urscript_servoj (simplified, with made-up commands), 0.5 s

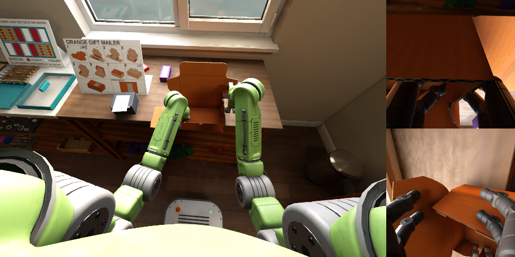R joints -9 -13 57 86 30 -111 -137, 596 -138 165, 63 0 -77, -77 -1 -63, 84, tips 18 -50 146, 18 50 146, -18 48 147, -18 -50 147. L joints -13 -14 60 60 25 -99 -45, 580 104 25, 42 0 -91, -2 100 0, 0, tips 18 5 145, 18 -8 145, -18 -5 146, -18 10 147. Torso joints 727. Base. Head 4 59. Camera 95 5 698, 52 4 -86, 8 -100 0
right: servoj([-0.1631, -0.2208, 0.9869, 1.4948, 0.5252, -1.9309, -2.3968])
right: rq_move(85)
right: set_thumb([0.018, -0.050, 0.146])
right: set_index([0.018, 0.050, 0.146])
right: set_middle([-0.018, 0.048, 0.147])
right: set_ring([-0.018, -0.050, 0.147])
left: servoj([-0.2333, -0.2487, 1.0537, 1.0545, 0.4294, -1.7319, -0.7923])
left: rq_move(255)
left: set_thumb([0.018, 0.005, 0.145])
left: set_index([0.018, -0.008, 0.145])
left: set_middle([-0.018, -0.005, 0.146])
left: set_ring([-0.018, 0.010, 0.147])
set_torso([0.727])
set_base([0.000, 0.000, 0.0000])
set_head([0.0784, 1.0284])

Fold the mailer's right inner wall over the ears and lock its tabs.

right: servoj([-0.3145, -0.1650, 0.9299, 1.4113, 0.4068, -1.8668, -2.3006])
right: rq_move(84)
right: set_middle([-0.018, 0.049, 0.147])
left: servoj([-0.2334, -0.2494, 1.0157, 1.0493, 0.4046, -1.6773, -0.8139])
left: set_thumb([0.019, -0.003, 0.142])
left: set_index([0.018, 0.005, 0.141])
left: set_middle([-0.018, 0.004, 0.142])
left: set_ring([-0.018, -0.001, 0.141])
set_torso([0.726])
set_base([0.000, 0.000, 0.0001])
set_head([0.0775, 1.0259])
